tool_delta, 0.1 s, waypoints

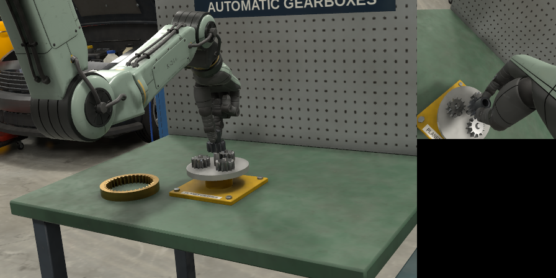R -11 325 1306, 0 100 0, 36 0 93, 8, tips 20 37 148, 21 73 149, 8 54 76, -13 51 67. Base. Camera 456, -2 25 97, 100 8 0

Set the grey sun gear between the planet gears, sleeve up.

R501502512500500500492t502516496i502485495m500500500r500500500 B499500501
